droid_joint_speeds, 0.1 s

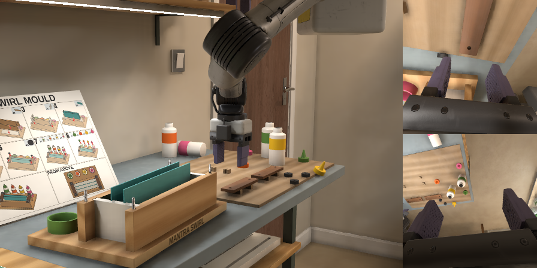R joints 32 131 -38 130 118 -70 40, 250 -500 516, 0 0 -100, -49 -87 0, 94. L joints 54 41 -108 122 43 -74 -26, 284 151 104, 0 1 -100, -87 49 0, 56. Torso joints 740. Base. Camera 307 1485 388, 4 -99 -16, -100 -4 0

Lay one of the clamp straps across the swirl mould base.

[0.00, 0.00, 0.00, 0.00, 0.00, 0.00, 0.00, 0.00, -0.18, -0.18, -0.05, -0.30, -0.16, 0.14, -0.02, 0.41, 0.001, 0.000, 0.000, 0.00]
